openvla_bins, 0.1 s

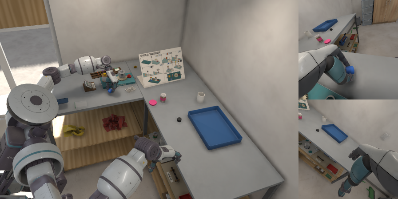R 72 330 1259, -4 75 66, 88 -29 38, 119, tips 21 -14 152, 30 130 154, 6 130 155. L -330 -82 2115, -23 84 49, -83 -43 36, 15, tips 21 -32 153, 24 -80 154, 9 -55 79. Base. Camera 1387, 4 -75 -66

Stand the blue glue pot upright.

128 128 128 128 128 128 255 128 128 128 128 128 128 128 128 128 128 129 128 139 131 123 1 128 128 128 128 128 128 128 128 128 128 128 128
